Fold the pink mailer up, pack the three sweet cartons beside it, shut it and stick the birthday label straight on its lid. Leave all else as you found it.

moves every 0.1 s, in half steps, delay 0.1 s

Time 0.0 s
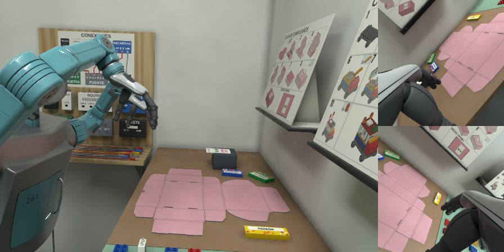C511 R462539468500600500598500481096t515488623i521606624m504606625e420511404 L450564569500600500402500519096t515512623i521394624m504394625e386568604

hold
R498496501 L500496500
R498486501e499492503 L498488501e511498501
R496474501e497482503 L496476501e515490501
R496464501499500498500e493472504 L496464501499500498500e513476502
R496456501e491466505 L498456501e513468502
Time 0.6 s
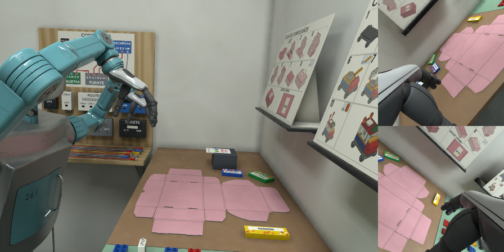C511 R461534468501600500598499481096t515488623i521606624m504606625e418507405 L450559569501600500402501519096t515512623i521394624m504394625e389566604

R498448501e488462508 L500448500e516458503
R500450500e485460507 L499448498e511454503
R500456500e487462504 L499456498e504458501
R500456500e487462504 L500456500e501458502
R500458500e489464504 L500458500e496458501
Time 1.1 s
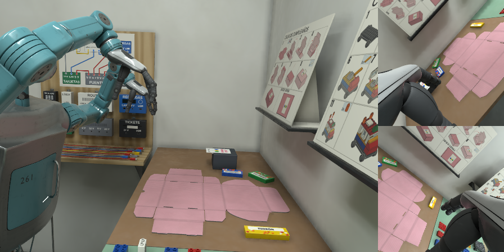C511 R460521468501600500598499481096t515488623i521606624m504606625e415497407 L449546569501600500402501519096t515512623i521394624m504394625e392554605

R500460500e489464504 L500460500e496458501
R500462500e489464504 L500462500e494460502
R500460500e489462504 L500460500e496458501
R502458499e489460504 L500458500e494456502
R502456499e487458504 L500454500e494452502
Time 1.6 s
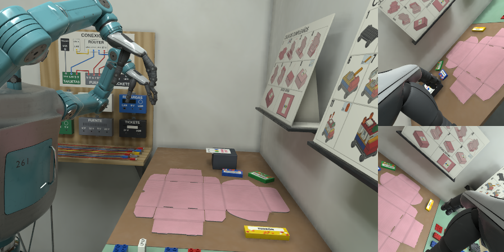C511 R461510468501600500598499481096t515488623i521606624m504606625e412487408 L449535569501600500402501519096t515512623i521394624m504394625e391542605

R500458500e489460504 L500458500e494454502
R502458499e489460506 L502458499e494454502
R502458499e489462506 L502458499e494454502
R502462499e491464505 L502460499e496456501
R502462499e491464505 L502462499e496456501
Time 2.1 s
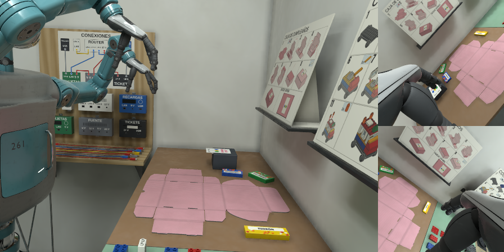C511 R461498468501600500598499481096t515488623i521606624m504606625e409476410 L450523569501600500402501519096t515512623i521394624m504394625e389529605

R502462499e491464505 L502462499e496458501
R502470499e494468502 L502468499e496462501
R502480499501500502500e497472499 L503478501500500500500e494472500
R504490499 Le499488498
hold
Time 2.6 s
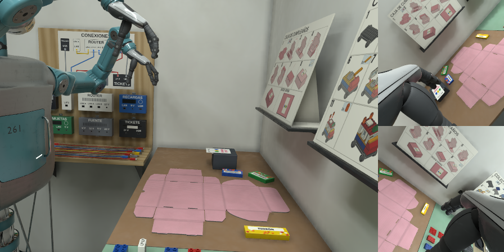C511 R461491468500600500598500481096t515488623i521606624m504606625e408468410 L450516569500600500402500519096t515512623i521394624m504394625e388521605

R502502499 L502500499
hold
hold
hold
R501500502
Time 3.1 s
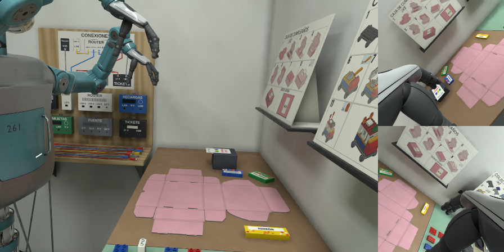C511 R461492468500600500598500481096t515488623i521606624m504606625e408469410 L450517569501600500402501519096t515512623i521394624m504394625e388521605

R499504504505498503500
R497512509513498506500
R494518514521496512500e507512483
R490524522530496515500e510514478
R486528528538496521500e511520469
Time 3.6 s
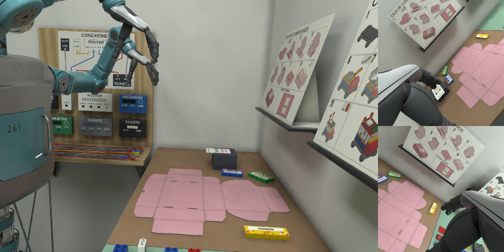C511 R460496472492599515598511484096t515488623i521606624m504606625e409471407 L450517569500600500402500519096t515512623i521394624m504394625e389521605

R481528533547498527500e513526462
R476524535553500533500e514530458
R470514537562502541500e514536451
R465504536568506547500e514546445
R466488532573512556500e511550442
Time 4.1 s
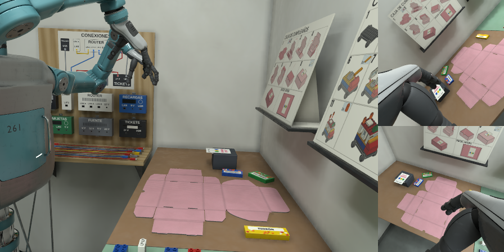C511 R452500483463571560588547498096t515488623i521606624m504606625e413480395 L450516569501600500402501519096t515512623i521394624m504394625e389521605

R471472522577518563500e508556439
R480458511580524573500e502560434
R496446493581528583500e497566434
R515438470582532591500e491568432
R540442447580534598500e484578432
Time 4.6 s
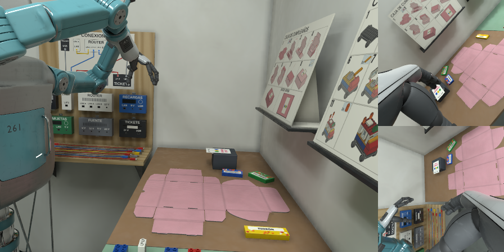C511 R449484485464481591542584534096t515488623i521606624m504606625e413496378 L450517569501600500402501519096t515512623i521394624m504394625e389521605

R564456425579538607500e476578432
R584480403577540614500e468574435
R597512385574540619500e461570439
R600550373571540622500
R594590367566540626500
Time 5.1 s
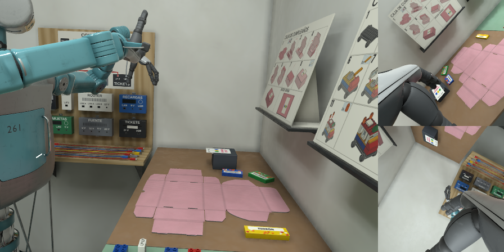C511 R474481457551432552484552584096t515488623i521606624m504606625e404515361 L450516569501600500402501519096t515512623i521394624m504394625e389521605

R577630368564538626500
R552660374559538624500
R521680388554538621500e436542458
R489680407545536614500e441536467
R463668430538530603500e447528473
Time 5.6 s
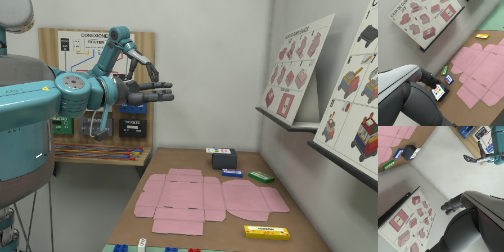C511 R487527423599515504498484599096t515488623i521606624m504606625e388529349 L450517569500600500402501519096t515512623i521394624m504394625e389521605

R442646449533526595500e453518479
R426630465526522588500e458512482
R413614478522518581500e462508485
R405600486518514576500e464508486
R403580491516510570500e470506491
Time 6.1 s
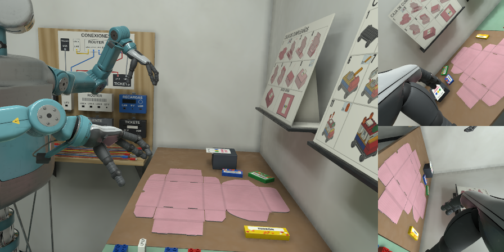C511 R464564414558581499536475590096t515488623i521606624m504606625e376533344 L450516569501600500402501519096t515512623i521394624m504394625e389521605

R406564497514508563500e474504492
R413550499510506556500e477502493
R423538502508504546500e482502495
R435524502508502537500
R450518501505500530500
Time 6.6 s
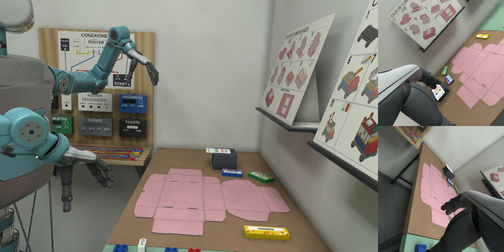C511 R440577414514599506550487585096t515488623i521606624m504606625e369533342 L450517569500600500402501519096t515512623i521394624m504394625e389521605

R466510500502500520500
R482504502501500510500
hold
R500500500
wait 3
L500504500501500502500
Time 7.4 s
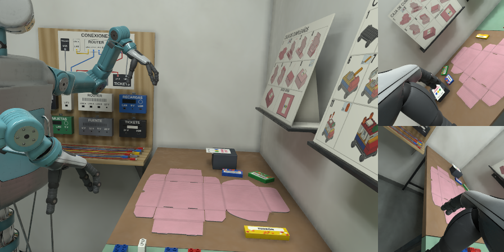C511 R435579414505600508551491585096t515488623i521606624m504606625e368533342 L450516569501600500402501519096t515512623i521394624m504394625e389521605

L502514499501502502500
L506526500501506502500
R500500500 L512538498499510504500
L513550494498514507500e501534497
L515564487498518507500e504544494
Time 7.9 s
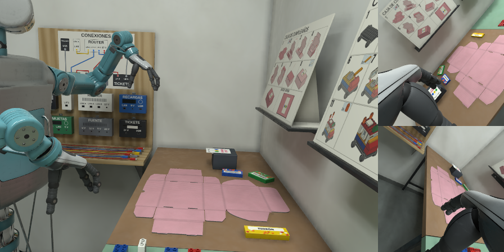C511 R435579414505600508551491585096t515488623i521606624m504606625e368533342 L452525569497600499403497526096t515512623i521394624m504394625e388526605

L519572479498520507500e506550492
L518580471497524505500e510552486
L518586458497530505500e512558484
L518592444495534504500e516560478
L515590428494540502500e521562472
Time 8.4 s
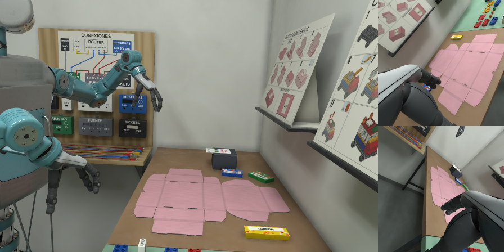C511 R435579414505600508551491585096t515488623i521606624m504606625e368533342 L457547559491600499413493549096t515512623i521394624m504394625e391540601

L511588417494542500500e527562466
L507582405493544498500e530560463
L502574396492546496500e531556459
L496564390492548494500e532550456
L489554388493546492500e532544456
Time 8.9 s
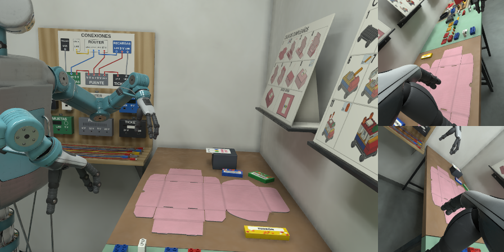C511 R435579414505600508551491585096t515488623i521606624m504606625e368533342 L458568533492600497441498581096t515512623i521394624m504394625e400555591

L484546392493544490500e531538459
L482536399493542490500e529532459
L479528410493538490500e526524462
L479520423493532492500e521518468
L480514439496524493500e517514475
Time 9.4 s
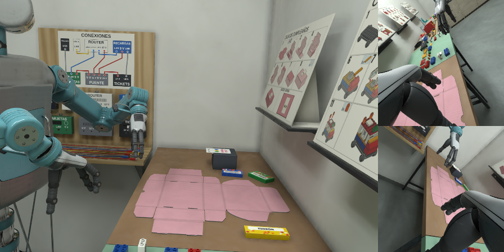C511 R435579414505600508551491585096t515488623i521606624m504606625e368533342 L454577507499600493475506597096t515512623i521394624m504394625e408563580

L486510456496518493500e513510481
L491506473496512495500e507506489
L494502489
hold
L500500500
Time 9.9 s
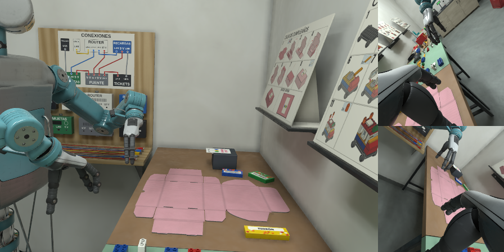C511 R435579414505600508551491585096t515488623i521606624m504606625e368533342 L452579500502600491484509598096t515512623i521394624m504394625e410564578

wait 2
B503504502
B510514508
B518525515
B525535522
B530543526
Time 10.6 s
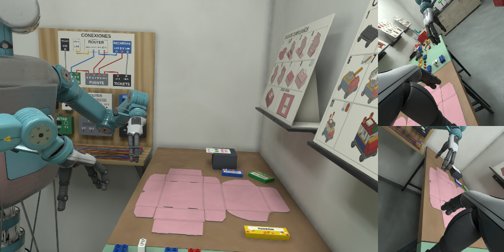C511 R444579423505600508549491587096t515488623i521606624m504606625e383533351 L458579510502600491481509598096t515512623i521394624m504394625e414564589

B532547527
B532546527
B529542525
B524535521
B518525516
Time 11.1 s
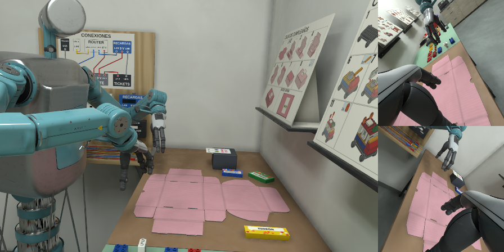C511 R470579456503600508539491591096t515488623i521606624m504606625e415533377 L475579543503600491471509595096t515512623i521394624m504394625e423564617

R497500497500500500500 B510514509
hold
hold
hold
hold
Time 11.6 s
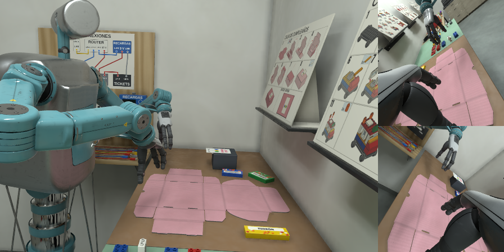C511 R474579463503600508537491592096t515488623i521606624m504606625e420533381 L477579550503600492469509595096t515512623i521394624m504394625e424564621

hold
hold
hold
hold
Li498500500m500512501
Li496500500m500543488
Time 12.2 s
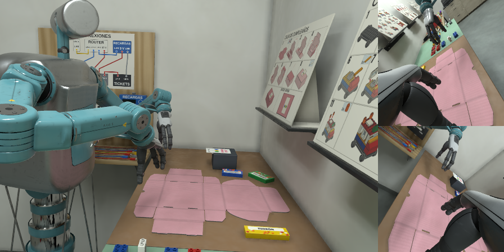C511 R474579463503600508537491592096t515488623i521606624m504606625e420533381 L478579550503600491469509595096t515512623i521394624m504394625e424564621

Li495500500m501559464
Lm502545454
Li498500500m502521465
hold
Lm500502493
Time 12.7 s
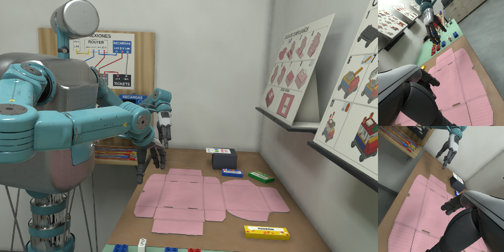C511 R474579463503600508537491592096t515488623i521606624m504606625e420533381 L478579550503600491469509595071t515512623i516396624m506456580e424564621

Lm500500495
Rm500499500
Ri498500500m500488501
Ri496500500m500457488
Ri495500500m501442464
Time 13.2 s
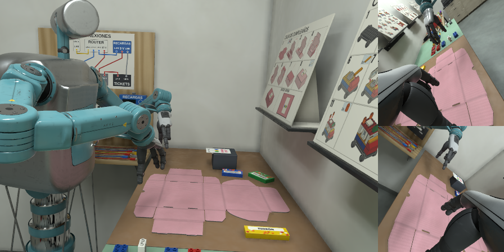C511 R474579463503600508537491592096t515488623i520606624m504599626e420533381 L478579550503600491469509595072t515512623i516395624m506456574e424564621

Rm502455454
Ri498500500m502479465
hold
Rm500498493
Rm500500495
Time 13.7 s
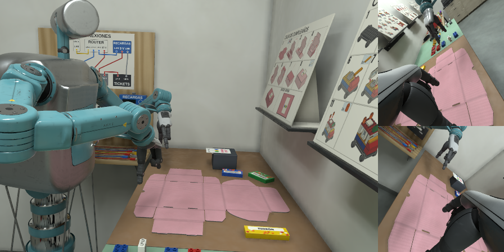C511 R474579463503600508537491592072t515488623i516605624m506544579e420533381 L478579550503600491469509595072t515512623i516395624m506456574e424564621

R500506500500498500500t500501500i500499500 L500506500500502500500t500498500i500501500
R498516501500496500500t500508502i500492502m500500497 L497516499500504500500t500492502i500508502m500500498
R496524501500492500500t500504501i500497501m500500499 L495524497500508500500t500496501i500503501m500501500
R496528499500490500500t500503501i500498501 L495528497500508500500t500498501i499502501m500500501
R496528499500492500500t500502500i500498500m500500501 L496528499500508500500t500498501i499503501m500500501
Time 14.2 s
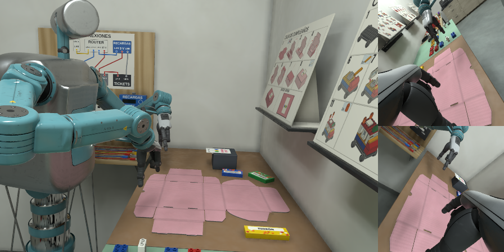C511 R474582463503600508533491594065t515493624i516601625m506544574e420534381 L477582550503600491473509596064t515507624i516399625m506457574e422565620

R494528500500492500500t500508502i500491502m500500499 L496528499500508500500t500492502i500510502m500500499
R494528502500492500500t500504500i500496500m500500501 L495528497500510500500t500496500i500504500m500500499
R496528501500492500500t500502500i500498500 L495528497500510500500i500499499
R497528499500492500500t500509501i500491501m500500498 L496528499500508500500t500501499i500494498m500500501
R496526499500490500500t499500499i499499499m501500500 L496526499500508500500t500498499i500495498
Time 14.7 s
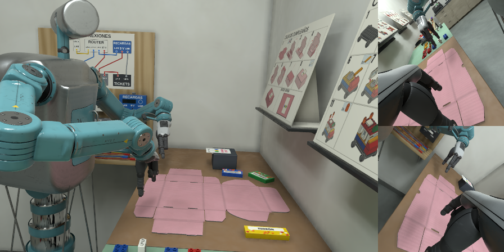C511 R473590463502600509526491596057t515498625i516595626m506544574e420537382 L476590550502600491481509598055t515503625i515408627m506457574e420567620

R496526501500490500500t500501499i500498499m500500501 L495526497500508500500t500497500i500501498
R496528501500492500500t500499499i500501499m500500501 L497528497500508500500t500496500i500503498
R496528499500492500500t500503499i500496496 L497528499500508500500t500496500i500491498
R496528499500492500500t500504498i500495495 L496528499500508500500t500496499
R496528499500492500500t500505496i500495492 L496526499500508500500t500496497
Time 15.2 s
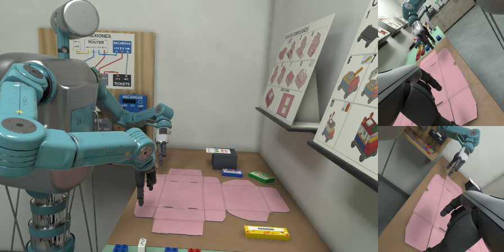C511 R471598463502600509518491598049t515502624i516588624m506544574e421541384 L475597549501600491489509599053t515498625i515402626m506457575e419569619

R496526499500492500500t500505493i500497493 L496526499502508499500t500496494
R496526501500492500500t500504493i500496492 L495528497502510499500t500496493
R496528501500492500500t500504493i500497494 L495528497500510500500t500497494
R496528499500492500500t500506491i500495492 L495526497500508500500t500494491
R496526499500490500500t500506492 L495526497500508500500t500494491
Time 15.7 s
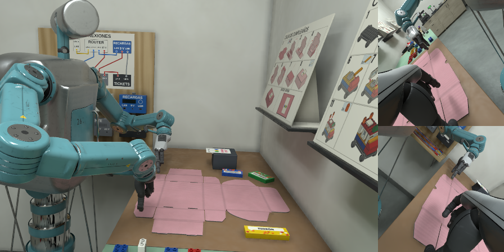C511 R470605463501600509510491599038t516510615i516581612m506544574e421544385 L473605549500600491497509600048t516491617i515399625m506457575e418570617

R496526499500490500500t500505493i500495496 L497528499500508500500t500494492
R496526501500492500500t500504496 L497526499500508500500t500497498i500502501
R498520501t500502500 L497520499500506500500t501490496i500515502m500500498
R500510500498498501500t501505499i501494499m500500498 Lt501498498i500503500m500500499
Rt501501499i500500501m500500501 Lt500499498i500504499m500499500
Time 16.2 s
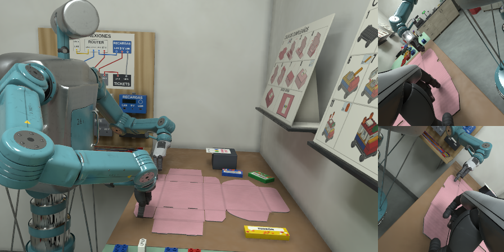C511 R469611463500600509504491599028t516517607i516576607m506544574e422547387 L472611548500600491503509600034t516481608i515406627m506457574e418572616

R500500500i500501501m500500501 Li500507494m500500501
Rt500499500 Li500509491
Ri500501500 Li500511485
Li501510486
Lt501494499i501507502m500500498
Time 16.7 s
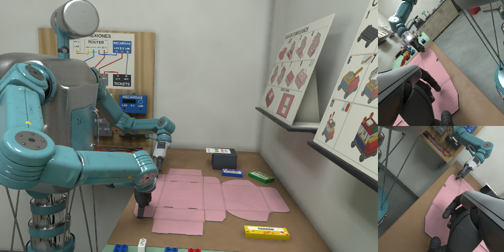C511 R469611463500600509504491600027t516518607i516576608m506544574e422547387 L472611548500600491503509600029t516482606i515419614m506457574e418572616

Lt500501500i500498501m500499500
L500502500t500501500i500499499m500500501
R501506502 L499506498t500496499i501507493m500500499
R501510502 L499510498t501488497i502515493m500500497
R499512503 L499510498t500502500i500498498m500501500
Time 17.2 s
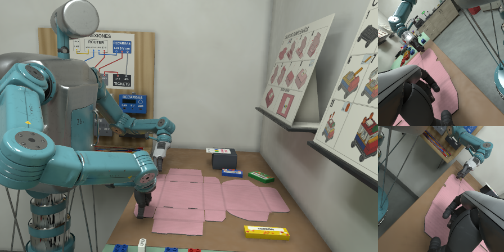C511 R469612463500600509504491600027t516518607i516576608m506544574e423547388 L472612548500600491503509600023t516478606i516425610m506456573e418572615

R499510503 L499512498t500505501i500497499m500500502
R501512502 L500512500t499508502i499493500m500500502
R500512500 L500512500
R500512500e503498501 L500512500t500502500
R500496500e499498498 L500500500t499502500
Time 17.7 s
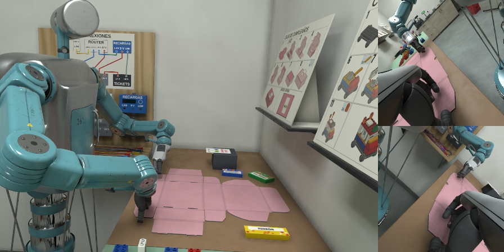C511 R469615464500600509504491600027t516518606i516576608m506544574e423548388 L472614548500600491503509600025t516480606i516424607m506456574e418573615

R500496500 Lt500503501
hold
hold
hold
hold
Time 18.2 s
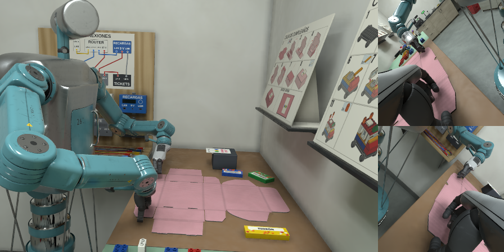C511 R469614463500600509504491600027t516518607i516576608m506544574e423548388 L472614548500600491503509600027t516482607i516424607m506456574e418573615

R499500498501500497500 L501502508
L500504515t500502500
R500502500 L499506511t500501500
R501506504 L500508500t500499500
R501508508 L499508492
R500504515 L499506484t500499500
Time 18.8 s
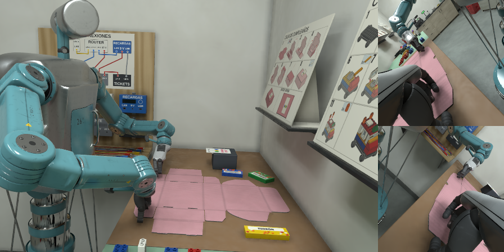C511 R469615464501600509504491600027t516518606i516576608m506544574e422549388 L472615550500600492503508600028t516483607i516424607m506456574e417572615

R500504515 L499506484
R501500510 L500502487496502501500
R501484508511500501500 L499486490488502502500
R501466508519500500500 L499468490480500502500
R500454513523500499500 L498456486477500501500t499497499
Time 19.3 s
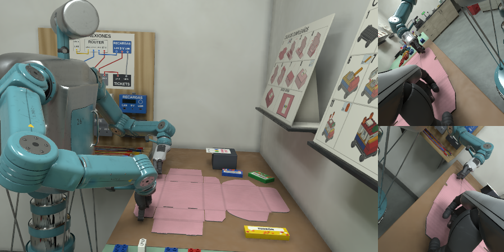C511 R470613466501599513504487599029t517516608i516576608m506544574e422548388 L473613547499599487504513599029t517484608i516424607m506456574e417573615

R498456520523500499500t499502498 L498454482477500501500t499496498
R500460525523498499500t499503498 L498458475477500501500
R499464530523498499500t499504498 L498464467475502502500t499495497
R499470536525500500500t499504498 L496470461475502502500t498495498
R498478540525500500500t499504498 L497478457475500502500
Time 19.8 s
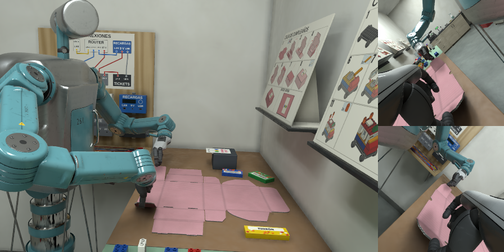C511 R470600470502595532504468595028t516517607i516576608m506544574e419548386 L472600543499595468503532595027t517482606i516424607m506456574e417573615

R500490546521498500500t499503499 L497490451480500502500
R501502554515498501500 L497502446484502503500
R502516558t500498501 L498516442t499503501
R503528560t500494502e526524529 L499528439496500501500t500506502
R503524560t501495502e529522531 L499522439t500505502
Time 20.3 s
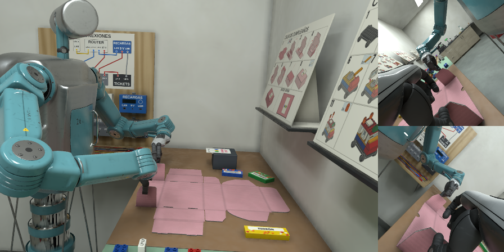C511 R470599484502590543503457590024t515521605i516576608m506544574e424554392 L472599529498590457503543590024t515479605i516424607m506456574e418578607

R500522552t501497501e522522531 L495522447t501504501
R500534540504500499500t501498501e511528528 L498534461498500501500t501503501
R502542525506500498500 L500542473496500499500
R500538513t500499500 L498540488494500500500
R499526504504500499500 L499528496
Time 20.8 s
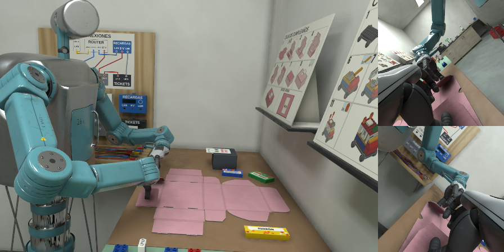C511 R471607494502589546503454589028t516517607i516576608m506544574e426561399 L471607518498589454503546589028t516483607i516424607m506456574e417582600

R500516500 L500516500
R499504496 L501506504
R501488483 L502488518498500501500t501500500
R501468464 L503470535
R500456448500502500500 L505458553500500500500
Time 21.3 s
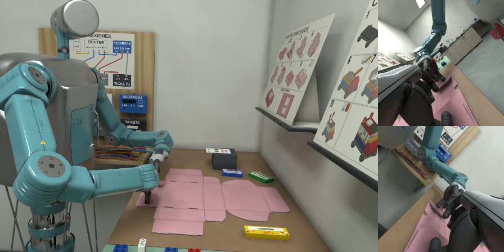C511 R471607492502588547503453588028t516517607i516576608m506544574e424560396 L471607521498588453503547588028t516483607i516424607m506456574e417581603

R503458436496502501500 L508458565504500499500
R522466432485502500500t500501500 L528466567514496498500t500499500
R544476435475504500500 L547476561527494498500
R567492447472508498500e533464498 L570490547527492498500
R583504458477508499500e545478517 L589504534522492497500
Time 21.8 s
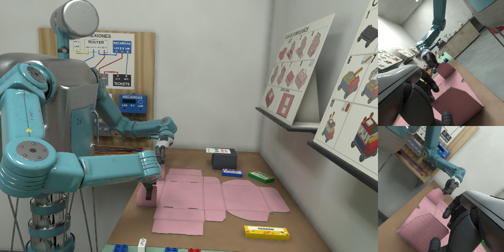C511 R477599475504594535505465594027t516518607i516576608m506544574e425549390 L479599537501594466501534594027t517482607i516424607m506456574e423573611

R597512469480508498500 L600514522518492496500
R605518474484508497500 L606516516516492497500
R608520478485510499500 L607520514516492497500
R606520478485510499500 L609520513515492495500
R601522480486508496500 L601524514513490496500
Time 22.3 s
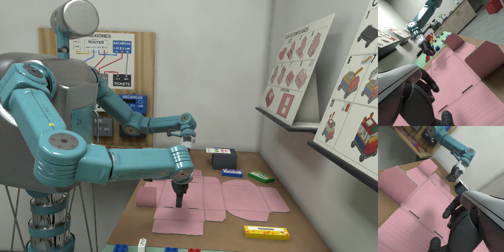C511 R504603466507598519513480597027t516518607i516576608m506544574e441549403 L507603544505598481495520598027t517482607i516424607m506456574e443566600

R591528481488508495500 L590528513513490496500
R572538483490508495500 L573538512511492494500
R554542485491508497500 L554542510509492495500
R530530490 L532530507
R513516496497504497500 L514514504
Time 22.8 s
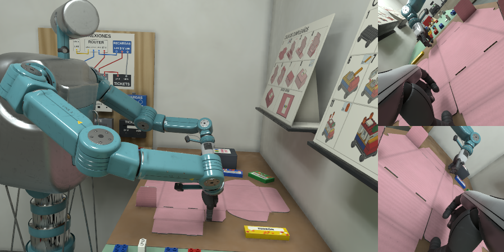C511 R524612461510599509519489598027t516518607i516576608m506544574e451550418 L527612547508599490488511599027t517482607i516424607m506456574e455558588

L503506501501498497500
hold
hold
R501510502 L502510499
R501518504 L501518497
